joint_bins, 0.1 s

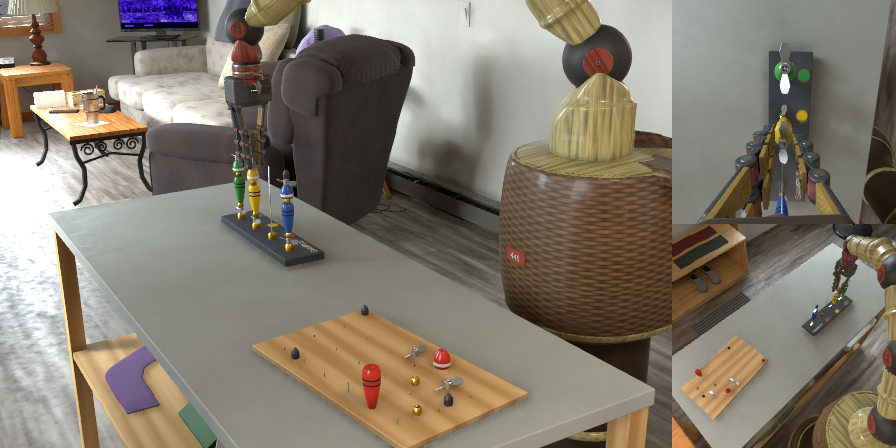R joints 37 36 21 67 0 55 44, 603 -425 181, 0 0 -100, -99 -16 0, 21. Torso joints 287. Base. Camera 1149 1339 628, -37 -88 -31, -92 39 -3

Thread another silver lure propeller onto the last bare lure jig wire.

128 126 126 128 128 132 128 46 128 128 128 128
